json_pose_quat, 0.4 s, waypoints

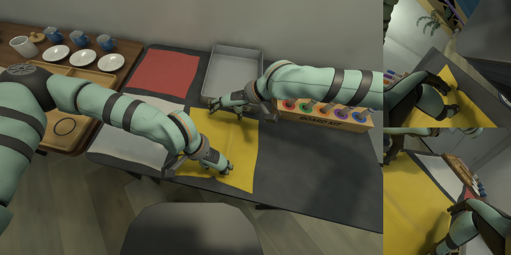R 468 -113 31, 3 2 -100, 26 97 3, 81, tips 13 -10 103, 18 89 104, 3 89 106. L 292 -64 12, 3 -3 -100, 26 97 -3, 30, tips 13 -21 104, 17 -64 105, 3 -64 105. Base. Head 0 49. Camera 181 -1 468, 48 0 -88, 0 -100 0
{"right": {"position": [0.468, -0.113, 0.031], "rotation": [0.016, 0.129, 0.991, 0.012], "gripper": 0.081, "thumb": [0.013, -0.010, 0.103], "index": [0.018, 0.089, 0.104], "middle": [0.003, 0.089, 0.106]}, "left": {"position": [0.292, -0.064, 0.012], "rotation": [0.016, 0.129, 0.991, -0.015], "gripper": 0.030, "thumb": [0.013, -0.021, 0.104], "index": [0.017, -0.064, 0.105], "middle": [0.003, -0.064, 0.105]}, "base": [0.000, 0.000, 0.000], "head": [0.002, 0.851]}

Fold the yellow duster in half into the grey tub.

{"right": {"position": [0.469, -0.113, 0.031], "thumb": [0.013, -0.010, 0.104], "index": [0.018, 0.088, 0.105], "middle": [0.003, 0.090, 0.105]}, "left": {"position": [0.292, -0.063, 0.011], "gripper": 0.081, "thumb": [0.015, 0.031, 0.093], "index": [0.018, -0.088, 0.105], "middle": [0.003, -0.090, 0.105]}, "head": [0.003, 0.851]}
